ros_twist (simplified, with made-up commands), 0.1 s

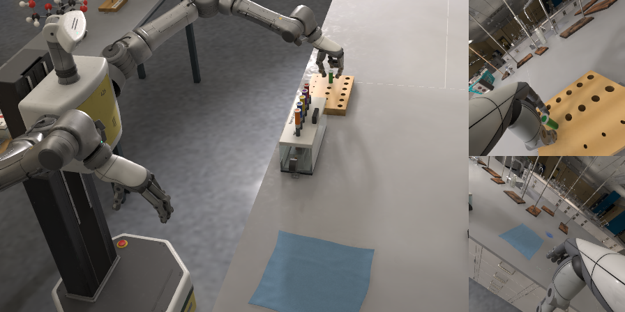R 520 -498 303, 0 0 -100, 100 0 0, 104, tips 9 -10 133, 25 112 135, 7 113 135, -11 113 131. L 773 528 62, 0 0 -100, -100 0 0, 17, tips 15 -27 134, 17 -74 135, 7 -47 80, -11 -44 72. Base. Camera 1076 -1348 1184, -28 74 -61, 95 28 -9

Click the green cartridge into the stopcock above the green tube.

right_twist: {linear: {x: 0.000, y: 0.000, z: 0.000}, angular: {x: 0.00, y: 0.00, z: 0.00}}
right_gripper: {position: 0.104}
right_thumb: {thumb_x: 0.000, thumb_y: 0.000, thumb_z: 0.000}
right_index: {index_x: 0.000, index_y: 0.000, index_z: 0.000}
right_middle: {middle_x: 0.000, middle_y: 0.000, middle_z: 0.000}
right_ring: {ring_x: 0.000, ring_y: 0.000, ring_z: 0.000}
left_twist: {linear: {x: 0.005, y: 0.000, z: -0.002}, angular: {x: 0.00, y: 0.00, z: 0.00}}
left_gripper: {position: 0.014}
left_thumb: {thumb_x: 0.005, thumb_y: -0.025, thumb_z: 0.000}
left_index: {index_x: -0.002, index_y: 0.031, index_z: 0.001}
left_middle: {middle_x: 0.000, middle_y: 0.000, middle_z: 0.000}
left_ring: {ring_x: 0.000, ring_y: 0.000, ring_z: 0.000}
cmd_vel: {linear: {x: 0.000, y: 0.000}, angular: {z: 0.00}}
